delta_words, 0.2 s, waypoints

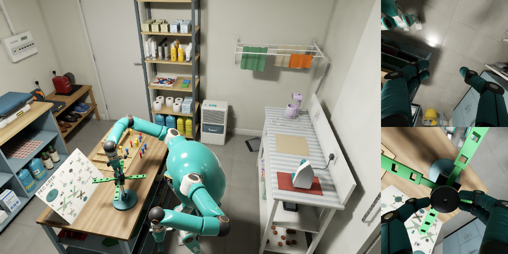R -475 1124 1069, 1 100 1, 60 0 -80, 48, tips 0 -33 131, 12 32 131, -12 32 131. L -164 1159 633, -1 100 -1, 13 -1 -99, 59, tips 0 39 145, 12 -37 146, -12 -37 146. Base. Camera 2201, -1 58 81, 100 2 0

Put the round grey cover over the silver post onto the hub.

R right 2 down 4 away 2 tipaway 0 close 3t500501500i500499500m500498500 L right 0 tipaway 0 open 1t500500500i500500500m500500500 B500500500
